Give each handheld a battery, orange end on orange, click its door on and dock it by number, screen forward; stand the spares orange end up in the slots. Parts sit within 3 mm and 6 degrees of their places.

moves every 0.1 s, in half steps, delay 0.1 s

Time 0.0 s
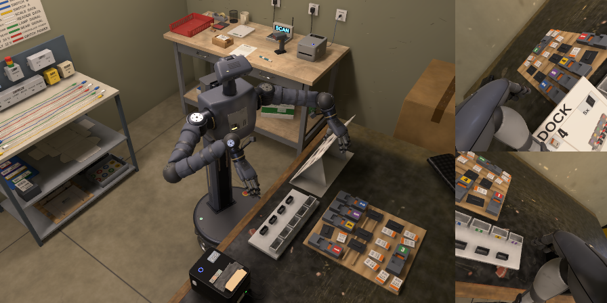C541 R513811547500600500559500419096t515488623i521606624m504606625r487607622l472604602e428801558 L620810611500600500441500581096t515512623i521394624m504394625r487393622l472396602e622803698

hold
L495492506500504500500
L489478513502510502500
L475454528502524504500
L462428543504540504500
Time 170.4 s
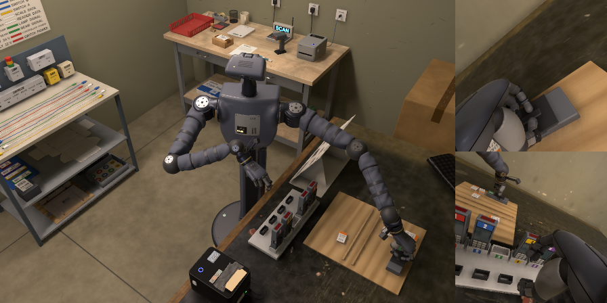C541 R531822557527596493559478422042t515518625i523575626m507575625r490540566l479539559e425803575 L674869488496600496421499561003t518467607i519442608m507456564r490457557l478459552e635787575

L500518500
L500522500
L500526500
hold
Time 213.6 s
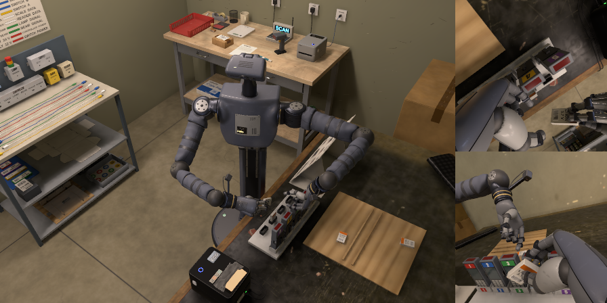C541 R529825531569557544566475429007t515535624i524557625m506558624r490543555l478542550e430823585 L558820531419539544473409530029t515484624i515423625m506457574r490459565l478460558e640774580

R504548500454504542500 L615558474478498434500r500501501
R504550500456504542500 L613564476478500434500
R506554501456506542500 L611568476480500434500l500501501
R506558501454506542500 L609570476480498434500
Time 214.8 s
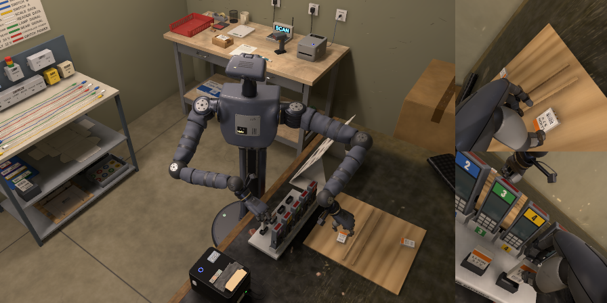C541 R530851529520597485577475441007t515535624i524557625m506558624r490543555l478542550e428820583 L618860517507599515412499547029t515484624i515423625m506457574r490460566l478461560e639779579

hold
hold
R500508500500504502500
R500516502500508502500
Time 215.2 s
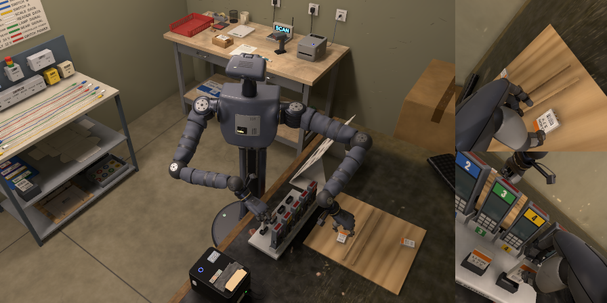C541 R530851529520597485577475441007t515536624i524557625m507559624r490543555l478542550e428819583 L618861517508599515412500547029t515484624i515423625m506457574r490460566l478461560e639779578

R502522502
R502520502
R500516500498502502500
R498512500
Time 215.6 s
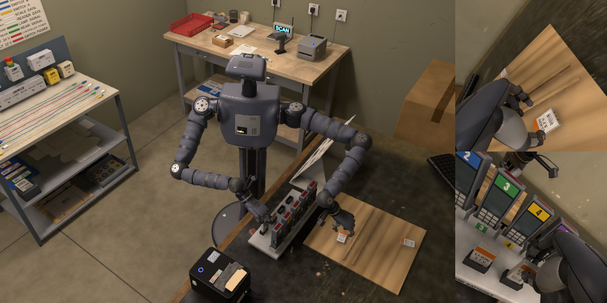C541 R530856529518597485575476439007t515536624i524557625m507559624r490543555l478542550e430822585 L618861517508599515412500547029t515484624i515423625m506457574r490460566l478461560e639779578

R500506502500500500500
hold
hold
hold
R498512500t501510497i499496499m499497499 L500510500
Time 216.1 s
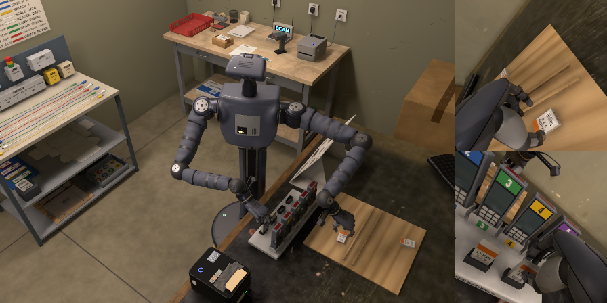C541 R530857530518597484575476439007t515536624i524557625m507559624r490543555l478542550e430823585 L618861517508599515412500547029t515484624i515423625m506457574r490460566l478461560e639779578

R498522500t499500500i500499500m500499500 L500520500
R500520500t500499500i500501500m500501500 L498532502502500500500
Rt500498500i500503500m500503500 L498538500
Rt500497500i500504500m500504500 L498538502
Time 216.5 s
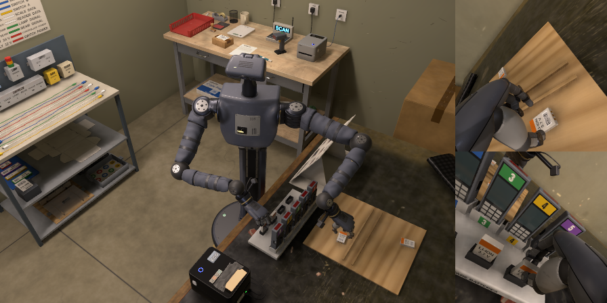C541 R530860529518597484575476439010t514534625i524558625m507559625r490543555l478542550e430824586 L618865517508598515412500547029t515484624i515423625m506457574r490460566l478461560e638780577

R500498500t500493500i500507500m500507500r500499502l500499501 L500530500t500496500i500504500
R500490500i500506500m500505500r500496504l501498505 L500522500t500495500
R498476502t501497500i500503500m500502501r500499505l500498504 L500512500i500505500
R486456505t501497500i500503500m500502501r500499503l501499506 L500506500t499496500i499504500
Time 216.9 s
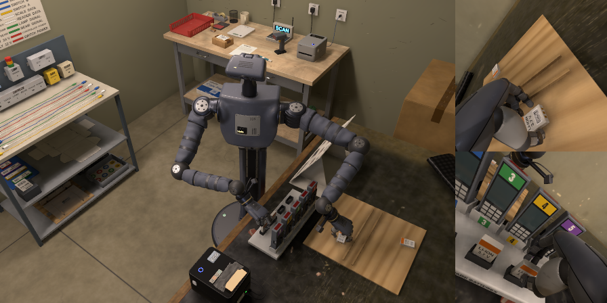C541 R530859529518597484575476439022t514528625i524565625m507566624r490542557l478541552e430824586 L618872517508598516412500547025t515481624i516426625m506457574r490460566l478461560e636783575

R467440509r500501505l501499504 Lt499497500i499504500
R438430519504500502500l501499504 Lt500497500i500505500
R413430524506500505500l500500502e423448511 Lt500501500i500505500
R401442529506500505500r500500502l500500501e411446526 Lt501495499i501505499
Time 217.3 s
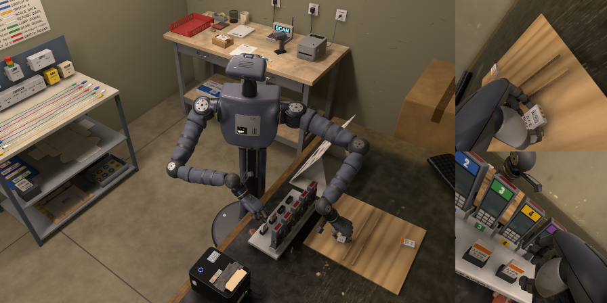C541 R523848531517597485575477438027t515525624i524568625m507568626r490541563l479539558e423819586 L618872517508598516412500547020t515478624i515429626m506457574r490460566l478461560e636783575

R401456529504500504500 Lt501489498i501510498m500500498r500500497l501499498
R424474523504500504500r500499501 Lt502483496i502514496m500500497
R451488514r500499501 Lm500500497r500500497l501500497
R477496506 Lt501484497i502516496m500500497r500500497l501500497
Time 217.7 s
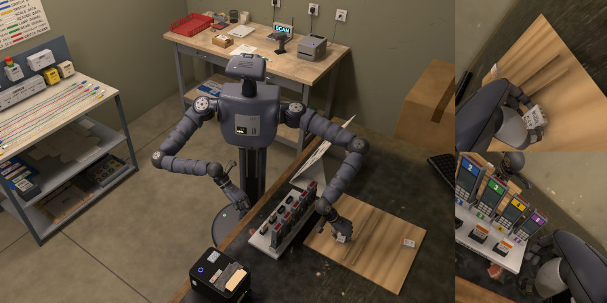C541 R503838537514598487576481438028t515525624i524568625m507568626r490541565l478539559e407809593 L618872517508598516412500547018t515477624i515431625m506457572r490460564l479461558e636783575

Lm500500497
Lm500500497r500500497l500500498
Lt501484496m500500497r500499497l500500498
R500498500 L500498502
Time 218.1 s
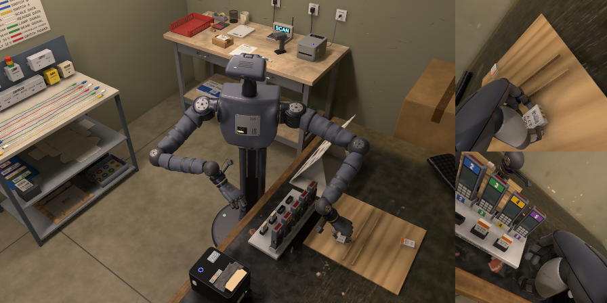C541 R500838538514598488576481437028t515525624i524568625m507568626r490540566l479539559e404808594 L618872517508598516412500547018t515477624i516431625m506457568r490460561l479461555e636783575

R504492502494496501500 L500490502m500500497r500499497l500499498
R510480505486494501500 L498480500e504486502
R519464510472488501500 L488462501501498506500
R525450514458482502500 L474444502505494510500m500499498r500499499l500499499
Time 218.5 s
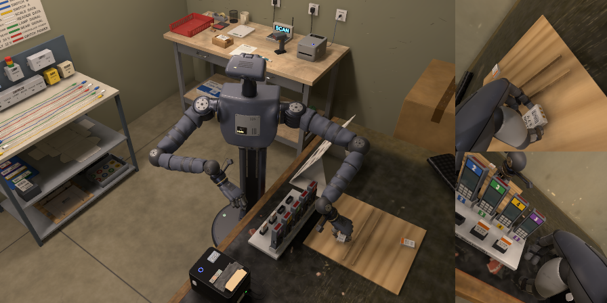C541 R501836538514598483577479440028t515525624i524568625m507568626r490540566l479539559e404808594 L618870517508598516412500547018t515476624i515431625m506457565r490459557l479460553e637782576

R532440519444478503500 L453430506510488519500
R538436522436474502500 L435424506516484526500
R540438522432472502500 L421424507519482532500m500499500r499499499l500499499
R540444520431472504500 L413428506521480536500e486476479
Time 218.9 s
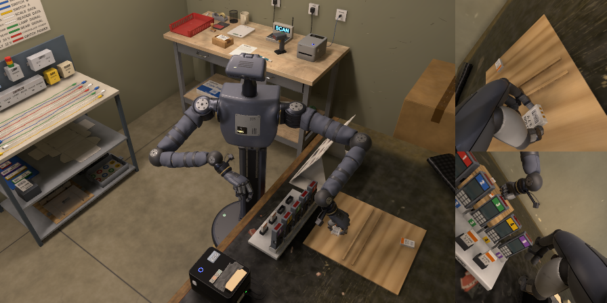C541 R508823540517585450585462465028t515525624i524568625m507568626r490540566l479539559e404809595 L609857518494597522409485539018t515476624i515431625m506456563r490458556l478459552e637778576

R541448518431472504500 L407432508521478538500
R539454516432472502500 L405434509523476538500
R533464513440474503500 L405436509522476540500
R529474513450478501500 L403440509522476542500
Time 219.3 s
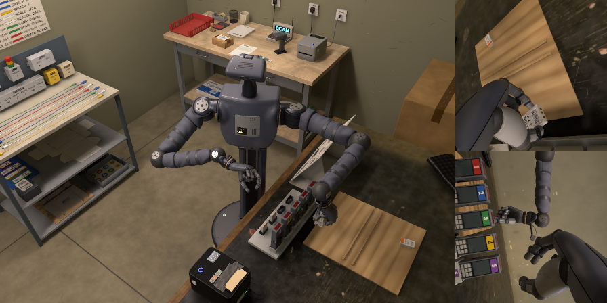C541 R517810543529551419590456505028t515525624i524568625m507568626r490540566l479539559e405814597 L588842520465588532412457521019t515476624i515431626m506455563r490457556l478458551e634774572

R521482508464486501500 L403442511522476542500
R512490503478492500500 L401442511522476540500
R504496500490496501500 L399444511522476540500e484496482
L398446513522476542500
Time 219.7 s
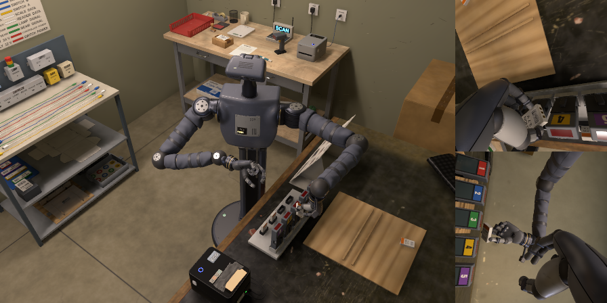C541 R522805545539527412588462527028t515525624i524568625m507568626r490540566l479539559e406817598 L567828523435568536427431498019t515476624i515431626m506455563r490457556l478458551e630774568

L396448513522476542500
L398454515522476542500
L404462513522478540500
L415472510519480536500
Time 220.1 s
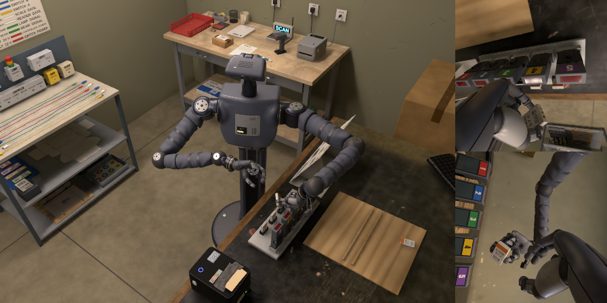C541 R522805545539527412588462528028t515525624i524568625m507568626r490540566l479539559e406816598 L544816525413540531453416475019t515476624i515431626m506455563r490457556l478458551e627775564

L439482507514484525500
L461488505509490517500
L482494502
L494500501502498504500
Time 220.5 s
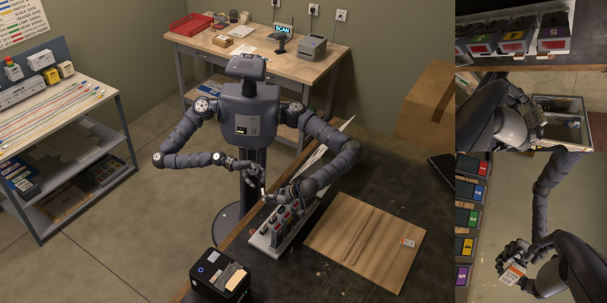C541 R522805545539527412588462528028t515525624i524568625m507568626r490540566l479539559e406816598 L530811527405519524473412462019t515476624i515431626m506455563r490457556l478458551e625779563

hold
hold
R503502494500498498500
R507504485498498498500
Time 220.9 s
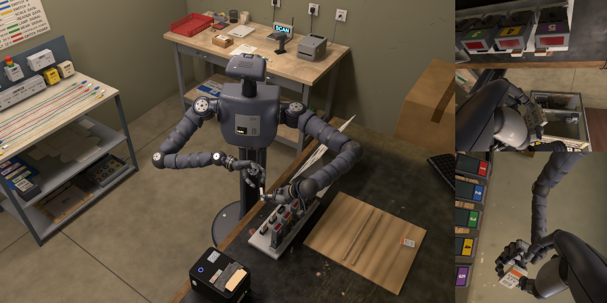C541 R522805545539527412588462528028t515525624i524568625m507568626r490540566l479539559e406816598 L529811527404517523475411461019t515476624i515431626m506455563r490457556l478458551e625779563

R510508475498498498500
R513510469498498498500
R513508471
R512506477t500505500i500497500m500495500
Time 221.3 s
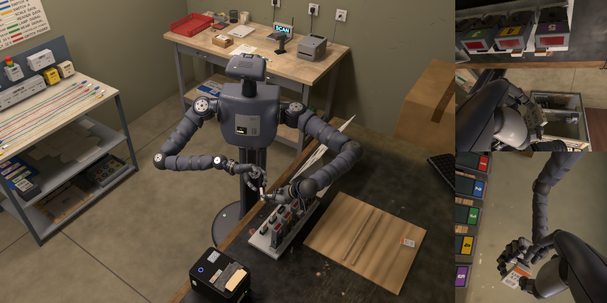C541 R524806540541525412587461530028t515525624i524568625m507568626r490540566l479539559e408817597 L529811527404517523475411461019t515476624i515431626m506455563r490457556l478458551e625779563

R509504485i500496500
R505504490t500505500i500496500m500494500
Rt500505500i500496500m500494500
Ri500496500m500494500
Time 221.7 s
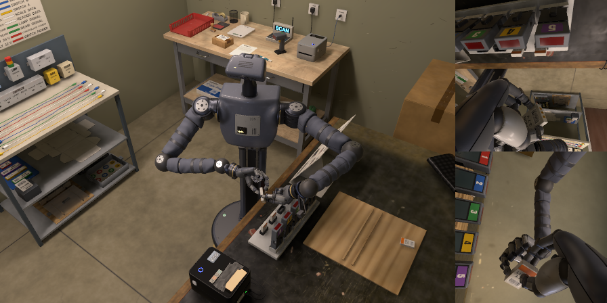C541 R526807536541525412587461530019t515530624i524564625m507563626r490540566l479539559e411817594 L529811527404517523475411461019t515476624i515431626m506455563r490457556l478458551e625779563

Rt500505500i500496500m500494500
Rt500500499i500496500m500499499
Rt500500499i500496500
Ri500496500
